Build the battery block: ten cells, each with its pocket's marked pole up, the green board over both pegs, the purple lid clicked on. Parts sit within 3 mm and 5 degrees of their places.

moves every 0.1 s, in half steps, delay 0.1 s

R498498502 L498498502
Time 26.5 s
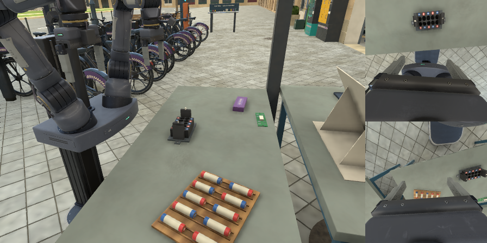C527 R429543419500600500539500592110e358496449 L467553501500600500461500408110e428493568

B504497495
B515490485
B526483474
B530480470
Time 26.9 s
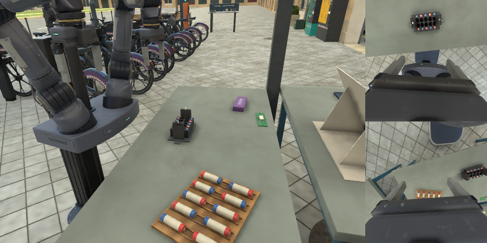C527 R428542415500600500542500591110e358496447 L468552495500600500458500409110e430493565

B526483474
B513491487
hold
hold
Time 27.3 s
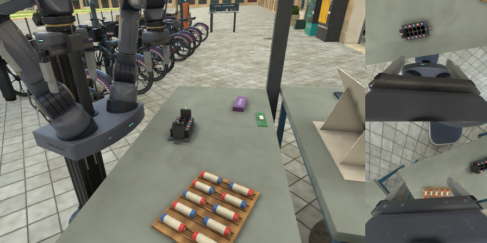C527 R428543401500600501547499588110e359496438 L473553479500600501453500412110e439493551

hold
hold
hold
hold
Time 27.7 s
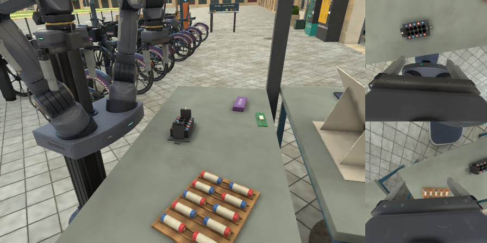C527 R428543402500600500547500588110e359496438 L472553480500600500453500412110e439493551

hold
R522506487498500498500 L493498530500494500500
R550518466497500495500 L485500559500486500500
R575542452493502489500 L479500589500480500500
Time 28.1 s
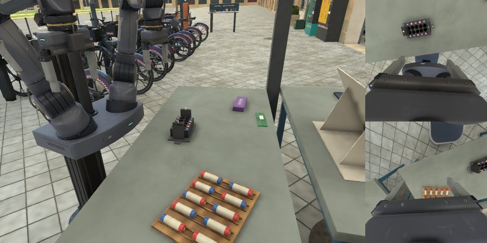C527 R429543401500600500547500588110e360496437 L472552482500600500454500411110e439493553

R589562441490504484483 L474498609500476500500
R596576437487506478500 L471498622500474500500
R596582435486506476465 L469500624500472500500
R592584438486504476500 L470500620500472500500
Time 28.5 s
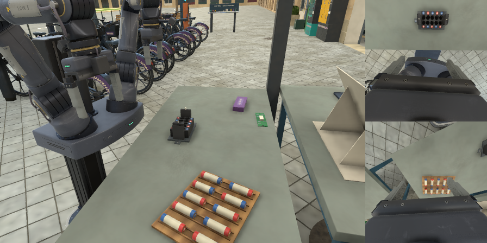C527 R450557387513599493550500587102e371499427 L466553506500600500472500404110e435495575

R592586436486504476463 L469498622500472502500
R590584436484504477500 L470498618502474502500
R588584437484504477474 L471498613502476500500
R587584439484506477500 L476498592502480500500
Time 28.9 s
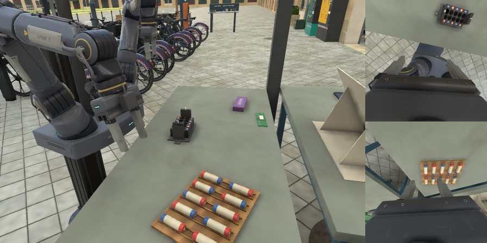C527 R470576374528595483552500585051e382504417 L460553531500600499492499400110e430507600

R587586439484506477500 L483498568502484502500e483542549
R587588439484504477500 L490498535
R585590439484504477500 L497498513500498500500
R581592440486504476500
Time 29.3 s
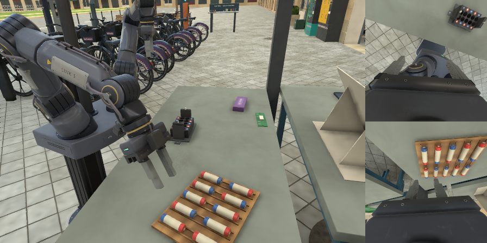C527 R489595361541587472555500583040e396514408 L457553543500600500501500400110e425516611

R574588446487504480500e564574467
R556580458491502488500 L496500501
R535562473494502493500
R515532486
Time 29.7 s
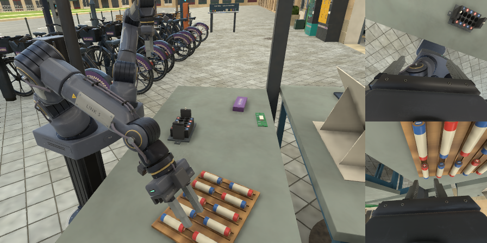C527 R503613351550580466557500582040e410529401 L457553543500600500501500400110e425517612

hold
R498498500
L498498500
hold
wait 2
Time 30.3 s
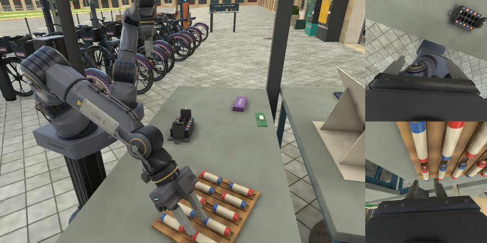C527 R505616350550579465557500582040e413533401 L457553543500600500501500400110e425516612

R496496501 L496498501
hold
hold
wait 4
R498518500500500500492
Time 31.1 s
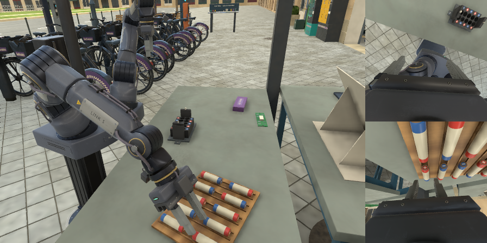C527 R504616350550579465557500582040e412532401 L457552543500600500501500400110e425516612

R500536500
R500544500500498500500
R500538500
R498524500500498498468
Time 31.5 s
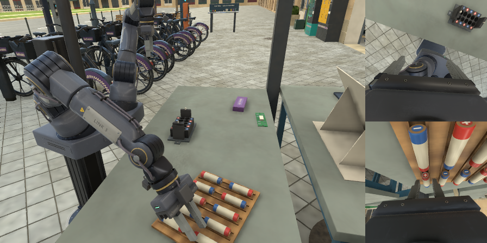C527 R505623350550579465556500583032e414535400 L457552543500600500501500400110e425516612

R498504500500500498500
hold
R498494502
R498470509
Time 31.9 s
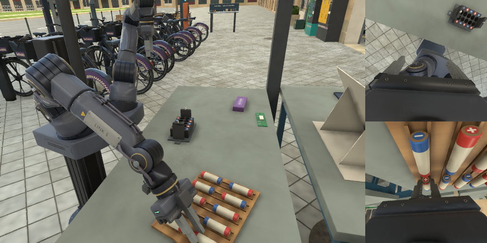C527 R504625350551579465556500583020e415537399 L457552543500600500501500400110e425516612

R497442523503502503500
R494428561509510510500
R489430597515518519500
R485438622523526528500
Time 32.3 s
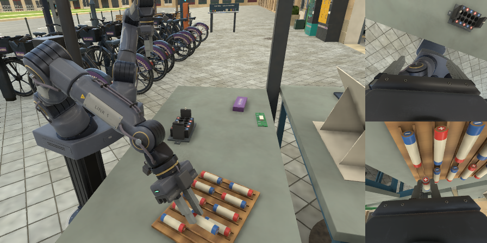C527 R504614358546583467560499580020e414529404 L456552543500600500501500400110e425516612

R483446631528530533500
R482454636532532534500e522478544
R483458639536532531500
R483462639537532528500
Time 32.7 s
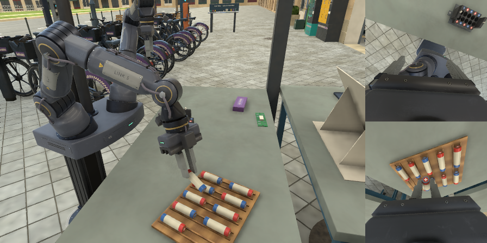C527 R500603386519596478576500565020e417520416 L457552543500600500501500400110e425516612

R485464647539532528500
R485466649543534525500
R489470646542532521500
R489470648543532519500
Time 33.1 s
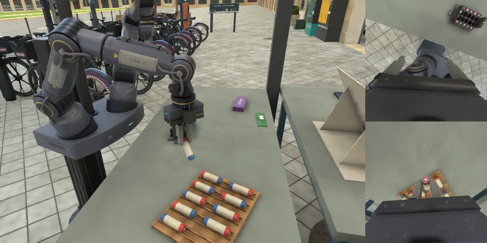C527 R497596416498600504589500545020e422518423 L457552543500600500501500400110e425516612

R489472646545532516500
R489476650546532514500
R491478650548534512500
R493480649547534508500
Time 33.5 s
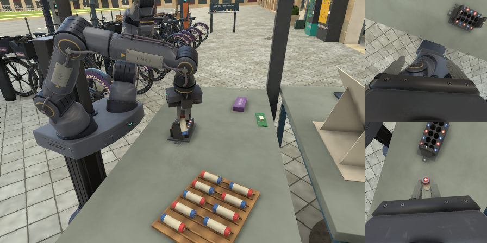C527 R495591448492593537597500523020e424518426 L457552543500600499501499400110e425516612

R495484647546532504500e490496490
R496492651548532501500
R497502646547532499500
R498522634539528499500
